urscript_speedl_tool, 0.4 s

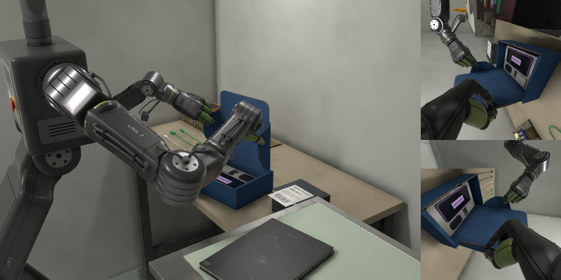R 124 511 1212, 61 63 47, -61 0 79, 0, tips 15 36 123, 17 48 124, 7 43 65, -10 41 57, -21 40 52. L -24 516 1390, 62 63 46, -59 0 81, 1, tips 14 -36 122, 20 -49 124, 6 -55 121, -10 -40 61, -21 -39 55. Base. Camera 1495, -1 38 92, 100 3 0

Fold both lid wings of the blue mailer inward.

speedl(in_tool([0.006, 0.037, -0.004, 0.14, 0.00, 0.12]), a=5) # right
rq_move(255) # right
set_thumb([0.000, 0.000, 0.000]) # right
set_index([0.000, 0.000, -0.003]) # right
set_middle([0.000, 0.003, -0.004]) # right
set_ring([0.000, 0.000, 0.000]) # right
set_little([0.000, 0.000, 0.000]) # right
speedl(in_tool([0.006, -0.074, -0.006, -0.35, -0.01, -0.31]), a=5) # left
rq_move(255) # left
set_thumb([0.003, -0.011, -0.005]) # left
set_index([-0.003, 0.006, -0.004]) # left
set_middle([0.000, -0.001, 0.004]) # left
set_ring([0.000, -0.002, -0.008]) # left
set_little([-0.002, -0.003, -0.008]) # left
set_base([0.000, 0.000, 0.000])
